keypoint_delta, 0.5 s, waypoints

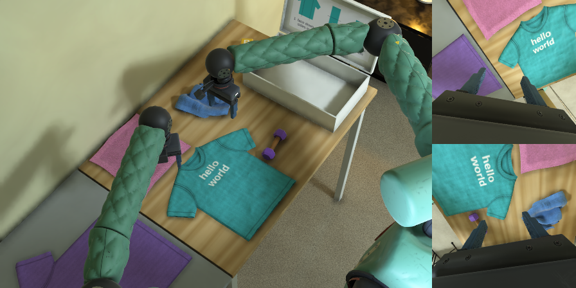R -38 1474 1188, 0 100 0, -79 0 61, 76. L -210 1438 949, 0 100 0, 99 0 16, 76. Base. Camera 1670, -3 81 58, 100 4 0

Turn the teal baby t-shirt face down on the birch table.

R498548502486500510513500489 L508569525483500465517500534
